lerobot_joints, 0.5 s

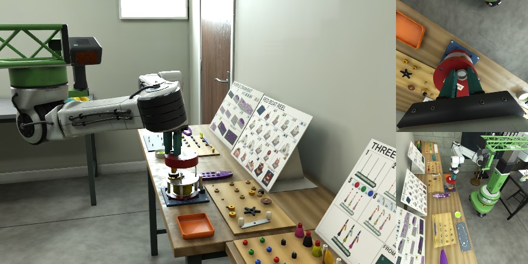R joints 51 99 -81 137 103 -89 53, 708 65 166, 0 0 -100, -56 83 0, 26. Torso joints 320. Base. Camera 372 -1070 564, 34 90 -27, 94 -35 -1
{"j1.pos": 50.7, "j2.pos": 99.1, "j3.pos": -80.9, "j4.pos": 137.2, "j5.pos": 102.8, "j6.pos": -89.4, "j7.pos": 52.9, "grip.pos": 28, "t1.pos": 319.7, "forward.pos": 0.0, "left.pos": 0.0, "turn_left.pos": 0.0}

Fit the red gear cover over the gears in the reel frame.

{"j1.pos": 50.6, "j2.pos": 98.2, "j3.pos": -82.3, "j4.pos": 137.5, "j5.pos": 101.1, "j6.pos": -89.0, "j7.pos": 53.1, "grip.pos": 0, "t1.pos": 319.8, "forward.pos": -0.1, "left.pos": 0.0, "turn_left.pos": 0.0}
